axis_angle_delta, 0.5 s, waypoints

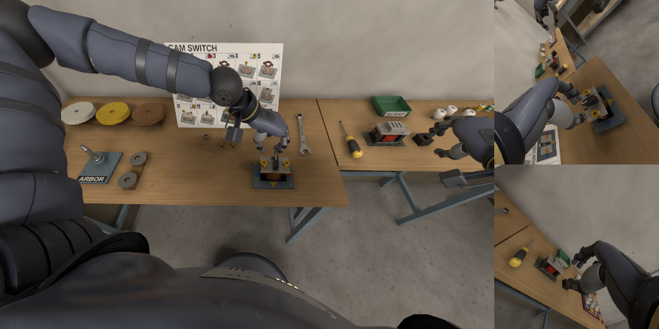R 518 -382 1062, 54 -19 -82, 83 25 50, 30, tips 15 24 125, 24 69 125, 6 69 125, -10 40 66, -21 39 60. L 445 29 1001, 7 -1 -100, -25 97 -2, 25, tips 15 -27 124, 23 -67 126, 6 -67 126, -10 -41 65, -21 -39 59. Head 14 56. Camera 119 15 1395, 54 14 -83, 24 -97 0

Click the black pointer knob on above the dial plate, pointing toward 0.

right position: 0.0 0.1 0.0; rotation: -1.00 -0.05 0.07 0.1; gripper: 3.0; thumb: 0.0 0.0 0.0; index: 0.0 -0.1 0.0; middle: 0.0 0.0 0.0; ring: 0.0 0.0 0.0; little: 0.0 0.1 0.0
left position: 2.6 13.3 1.6; rotation: 0.10 -0.93 0.36 16.1; gripper: 2.5; thumb: 0.0 0.0 0.0; index: 0.0 0.0 0.0; middle: 0.0 0.0 0.0; ring: 0.0 0.1 0.1; little: 0.0 0.0 0.0
head: -0.1 0.0
